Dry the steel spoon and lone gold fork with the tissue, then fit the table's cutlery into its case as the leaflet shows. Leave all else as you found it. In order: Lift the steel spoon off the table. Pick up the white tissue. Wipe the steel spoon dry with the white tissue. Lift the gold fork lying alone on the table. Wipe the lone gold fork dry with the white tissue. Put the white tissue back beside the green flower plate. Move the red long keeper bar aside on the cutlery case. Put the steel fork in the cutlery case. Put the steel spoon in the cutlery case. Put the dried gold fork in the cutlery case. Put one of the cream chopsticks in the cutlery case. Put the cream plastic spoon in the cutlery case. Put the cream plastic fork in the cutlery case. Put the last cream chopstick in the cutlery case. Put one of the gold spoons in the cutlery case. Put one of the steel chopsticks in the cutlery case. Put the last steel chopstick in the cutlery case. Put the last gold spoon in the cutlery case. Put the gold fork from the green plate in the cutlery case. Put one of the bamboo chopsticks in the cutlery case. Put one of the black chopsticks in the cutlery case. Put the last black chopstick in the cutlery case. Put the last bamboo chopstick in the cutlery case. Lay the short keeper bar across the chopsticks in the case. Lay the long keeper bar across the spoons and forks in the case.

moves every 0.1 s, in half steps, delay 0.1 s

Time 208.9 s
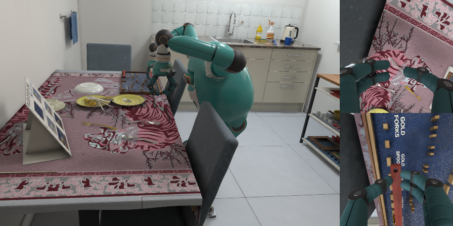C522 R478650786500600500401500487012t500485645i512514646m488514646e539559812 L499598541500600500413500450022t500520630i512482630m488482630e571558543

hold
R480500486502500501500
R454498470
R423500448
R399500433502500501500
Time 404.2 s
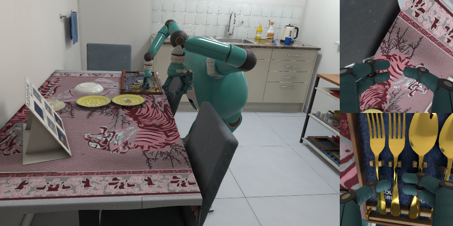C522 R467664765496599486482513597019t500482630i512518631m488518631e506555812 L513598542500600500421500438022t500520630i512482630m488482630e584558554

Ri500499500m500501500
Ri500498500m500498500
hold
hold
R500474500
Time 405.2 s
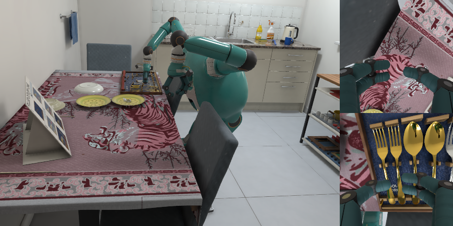C522 R464652764495599489501511599018t500482630i512517631m488517631e511550811 L513598542500600500421500438022t500520630i512482630m488482630e584558554

R449472483509586491500t500501499i500498499m500498499
R449474485509586491500t500499500i500500501m500499500
R451480485506586494500t500501499i500499499m500498499
R451484485502586498500t500500501i500500501m500500501
R451488485502588500500i500499500
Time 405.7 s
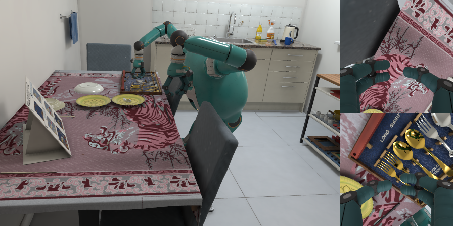C522 R451644760499600500571501571014t500484629i512515631m488514630e500559811 L513598542500600500421500438022t500520630i512482630m488482630e584558554

R451492487500586500500t500500501i500500501m500501501
R451494487500586500500
R451494485500586500500e463526484
R451496485500588502500e463526482
R451494485500588502500e465528482
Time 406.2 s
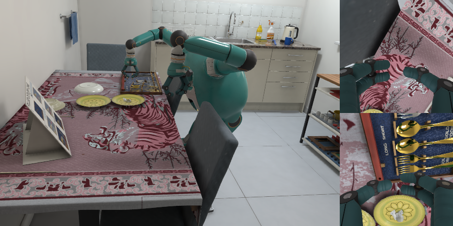C522 R438641757500600500600500499014t500484630i512514631m488514631e489568808 L513598542500600500421500438022t500520630i512482630m488482630e584558554

R451496487500586500500e465530480
R449496485500586500500e464524476
R445496486500586502500e462524470
R443498484500586502500
R447500485500586502500
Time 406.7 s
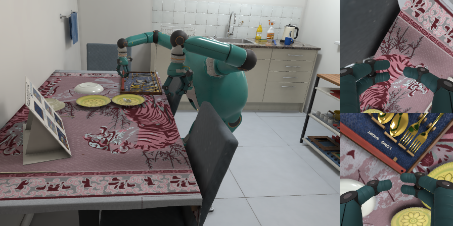C522 R422640752500600500563500422014t500484630i512514631m488515631e477577800 L513599542500600500421500438022t500520630i512482630m488482630e584558553

R455500487500586502500
R459500489500586500500
R459502489500584500500
R461502491500574502500
R467502492500560502500
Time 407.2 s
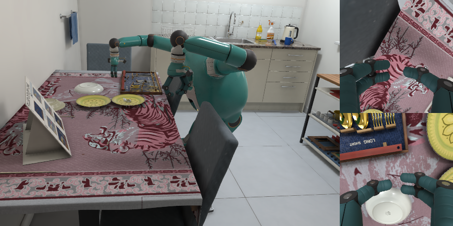C522 R410639749500600500489500401014t500484630i512514631m488515631e470582792 L513598542500600500421500438022t500520630i512482630m488482630e584558554

R478500493500542502500
R488500495500526500500
R494502498
hold
R500500500
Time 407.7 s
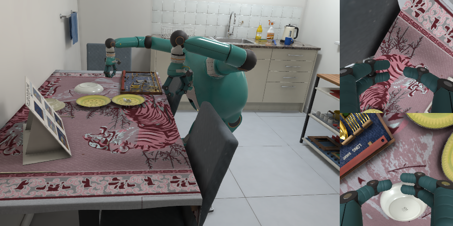C522 R406640748500600500462500407014t500484630i512514631m488515631e467583790 L513598542500600500421500438022t500520630i512482630m488482630e584558554

hold
B500500501
B502501507
B504502519
B507504534
B510506547
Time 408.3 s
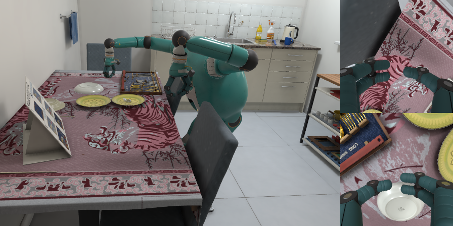C522 R404640743500600500465500406014t500484630i512514631m488515631e464583787 L516598540500600500423500436022t500520630i512482630m488482630e587558553

B513507558
B515508566
B516509572
B516509574
B516509575
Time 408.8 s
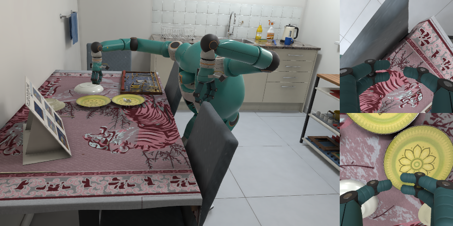C522 R391640700500600500486500401014t500484630i512514631m488515631e441583755 L545598526500600500439500421022t500520630i512482630m488482630e612558554

B515509572
B514508566
B513507557
B511506547
B508504535
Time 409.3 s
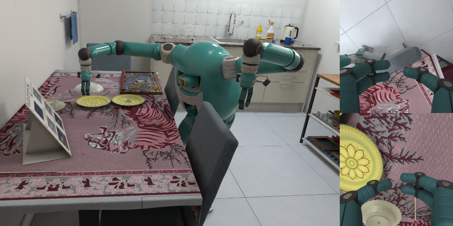C522 R390640643500600500513500401014t500484630i512514631m488515631e422583707 L585599518500600500462500407022t500520630i512482630m488482630e643558564

B504502521
hold
hold
hold
hold
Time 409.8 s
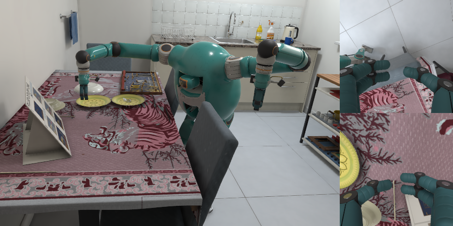C522 R391640633500600500519500402014t500484630i512514631m488515631e421583701 L593598518500600500467500406022t500520630i512482630m488482630e646558566

hold
hold
hold
R487518499
R470538500500502500500
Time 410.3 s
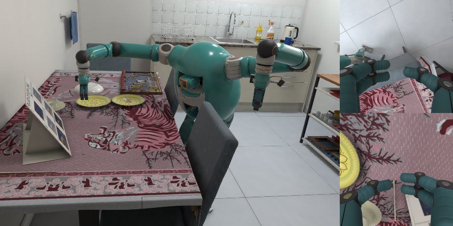C522 R390641633500600500518500402014t500484630i512514631m488515631e420584701 L593598517500600500467500406022t500520630i512482630m488482630e646558566

R451566502
R437582502500504500500
R439582503
R449568502
R465546501499502502500
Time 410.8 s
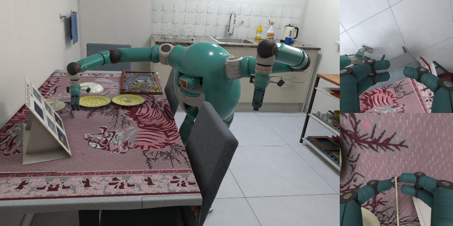C522 R376659633501600500516500401014t500484630i512514631m488515631e421594692 L593598517500600500467500406022t500520630i512482630m488482630e646558566

R479526500
R491512500
hold
hold
R500500500
R497500501
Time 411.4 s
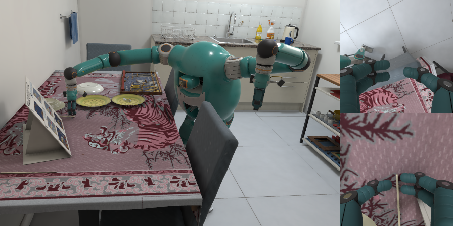C522 R373663633500600500515500401014t500484630i512514631m488515631e421596689 L593598517500600500467500406022t500520630i512482630m488482630e646558566

R486504497
R478510495
R482516495
R489518499502500501500
hold
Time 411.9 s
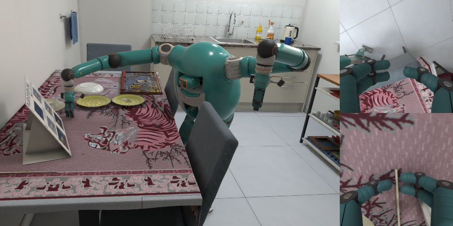C522 R369666632500600500515500401014t500484630i512514631m488515631e422598684 L593598517500600500467500406022t500520630i512482630m488482630e646558566

R498504499
hold
hold
hold
R500502500
R500506500
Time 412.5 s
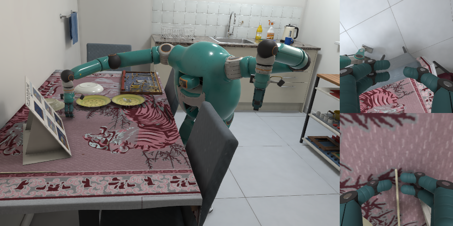C522 R369666632500600500515500401014t500484630i512514631m488515631e422598683 L593598517500600500467500406022t500520630i512482630m488482630e646558566

R500510500
R502510501
R502510501
R499510502
R500500500i500500499
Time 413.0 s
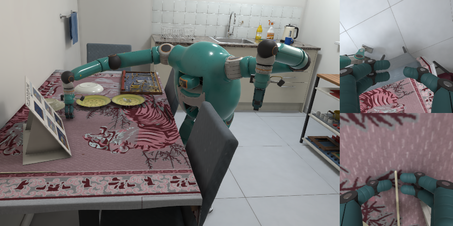C522 R369668631499600500515500401013t500484630i512514631m488514631e423599683 L593598517500600500467500406022t500520630i512482630m488482630e646558566

hold
R499500502i500501500
hold
hold
hold
Rt500504500i500497500m500496500
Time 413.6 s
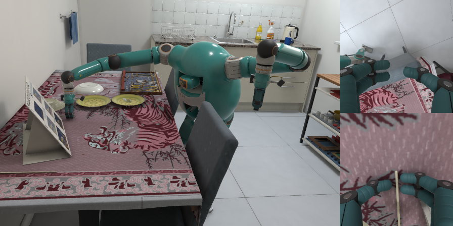C522 R369668632500600500515500401014t500484630i512515630m488514631e423599683 L593598517500600500467500406022t500520630i512482630m488482630e646558566

Rt500505500i500495500m500495500
Rt500505500m500495500
Rt500504500i500495500m500495500
Rt500504500i500495500m500495500
Rt500504500i500495500m500495500
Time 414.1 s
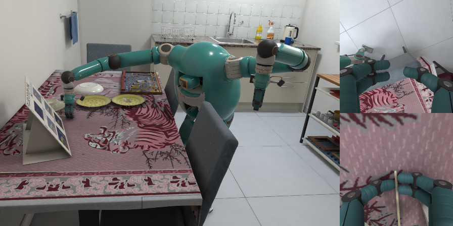C522 R369668632500600500515500401003t500490630i512509631m488509631e423599683 L593598517500600500467500406022t500520630i512482630m488482630e646558566

Rt500499500i500498500m500499500
Rt500501498i500500499m500498498
Rt500502497i500499498m500497497
R500500500m500498498
R500498500t500503498i500498499m500498499
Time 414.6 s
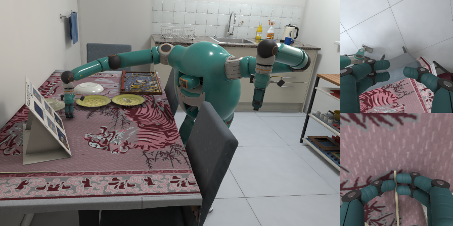C522 R369668632500600500515500401000t500491629i512507630m488507630e423599683 L593598517500600500467500406022t500520630i512482630m488482630e646558566

Rt500503499
hold
hold
R517500502
R534498505
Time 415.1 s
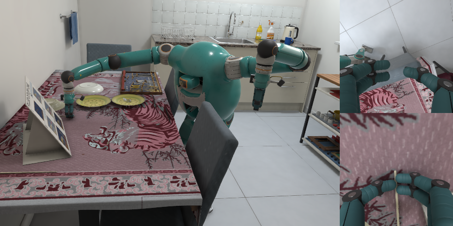C522 R370668632500600500515500401000t500491629i512507630m488507630e422598685 L593599517500600500467500406022t500520630i512482630m488482630e646558566

R550498509
R559498510498500499500
R565498511
R565498511
R563498510
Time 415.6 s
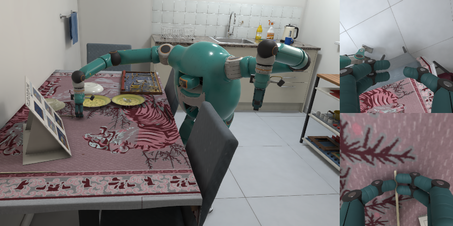C522 R386668635499600500515500401000t500491629i512507630m488507630e421595700 L593598517500600500467500406022t500520630i512482630m488482630e646558566

R557500509
R545500506
R528500504t500502499
R512500502t500501500i500499500m500499500
Rt500499500i500501500m500501500
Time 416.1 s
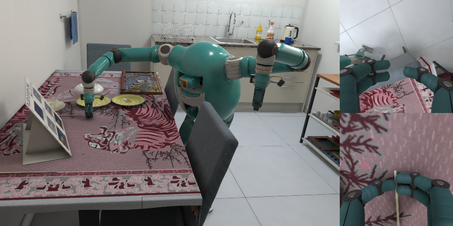C522 R396668637500600500515500401000t500491629i512507630m488507630e421594705 L593598517500600500467500406022t500520630i512482630m488482630e646558566

Rt500498500i500503500m500502500
R500500500t500496500i500504500m500504500
Rt500494500i500506500m500507500
hold
Ri500504500
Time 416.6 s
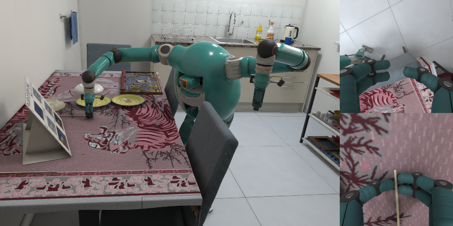C522 R396668637500600500515500401010t500486629i512512630m488513630e421594705 L593598517500600500467500406022t500520630i512482630m488482630e646558566

hold
hold
R500498500
R500492500
R496486498
R483478498
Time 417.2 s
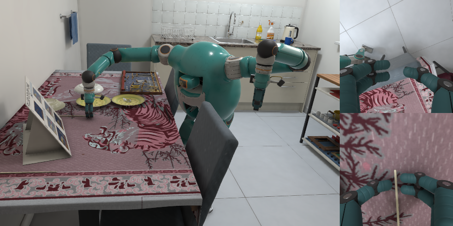C522 R396667637500600500515500401013t500485629i512514630m488514630e421593705 L593598517500600500467500406022t500520630i512482630m488482630e646558566

R471472495
R471476495
R479482497
R489490499
hold
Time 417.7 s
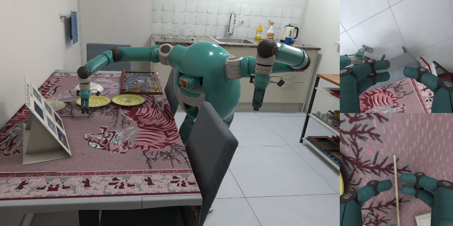C522 R391661636500600500515500401013t500485629i512514630m488514630e421592703 L593598517500600500467500406022t500520630i512482630m488482630e646558566

hold
hold
R480506498t500499500i500501500m500501500
R459510496
R444514494
R439514494
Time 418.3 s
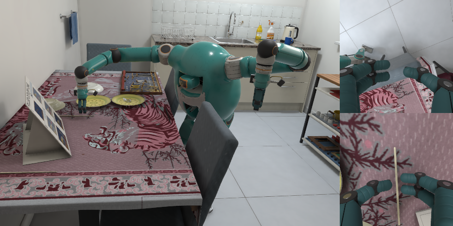C522 R386662635500600500515500401014t500484629i512515630m488515631e421593700 L593598517500600500467500406022t500520630i512482630m488482630e646558566

R456518496500500500500
R479518497
R494514499
hold
hold
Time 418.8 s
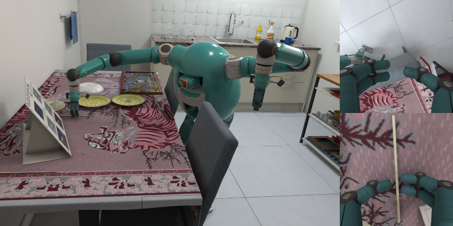C522 R376665634500600500515500401015t500484629i512515630m488515631e421597693 L593598517500600500467500406022t500520630i512482630m488482630e646558566

hold
hold
R500504500
R500508500
R500510500
R500508500
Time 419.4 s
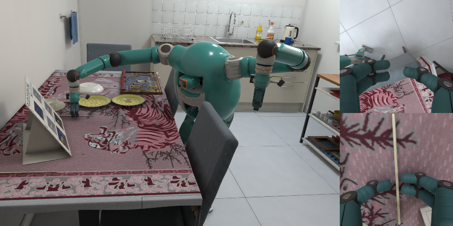C522 R376667634500600500515500401015t500484629i512515630m488515631e421597693 L593598517500600500467500406022t500520630i512482630m488482630e646558566

R500508500
R500508500
R500508500
R500508500
R500500500
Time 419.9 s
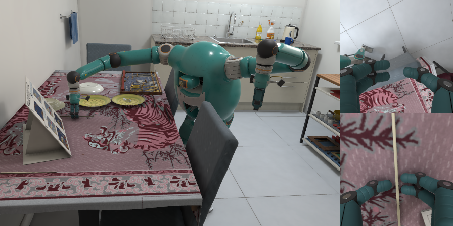C522 R376668634500600500515500401014t500484629i512515630m488515630e421598692 L593598517500600500467500406022t500520630i512482630m488482630e646558566

Ri500500501
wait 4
Rt500503500i500497500m500497500
Rt500505500i500495500m500495500
hold
Rt500504500i500495500m500495500
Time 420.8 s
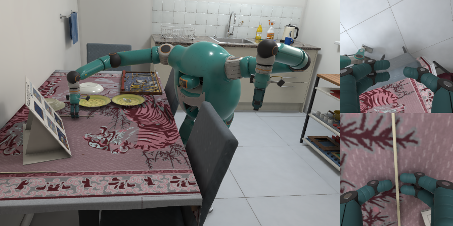C522 R376668634500600500515500401009t500487629i512512630m488512630e421598692 L593598517500600500467500406022t500520630i512482630m488482630e646558566

Rt500503500i500495500m500495500
Rt500503500i500495500m500495500
Rt500504500i500495500m500495500
Rt500500499i500500499m500500499
Rt500502497i500499498m500499498
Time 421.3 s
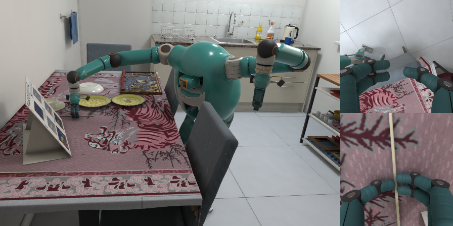C522 R376668634500600500515500401000t500490630i512507631m488507631e421598692 L593598517500600500467500406022t500520630i512482630m488482630e646558566

hold
R500500500t500503498i500497499m500497499
R500498500t500502500
R500494500
R500488500
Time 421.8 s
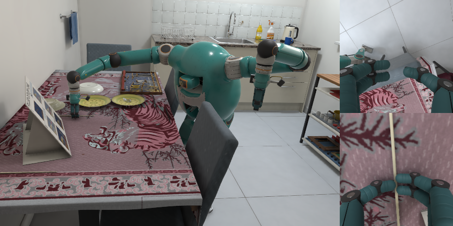C522 R376668634500600500515500401000t500490629i512507630m488507630e421598693 L593598517500600500467500406022t500520630i512482630m488482630e646558566

R500480500t500503499
R500466500
R500452500
R498436499
R498424499
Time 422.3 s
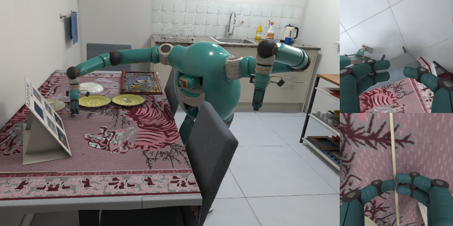C522 R377659634500600500515500401000t500490629i512507630m488507630e421593694 L593598517500600500467500406022t500520630i512482630m488482630e646558566

R498418499
R498422499
R501450498
R500482500
hold
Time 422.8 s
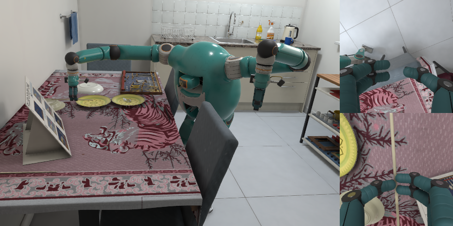C522 R376642634500600500515500401000t500490629i512507630m488507630e420586695 L593598517500600500467500406022t500520630i512482630m488482630e646558566

hold
hold
B499500495
B497500485
B494500474
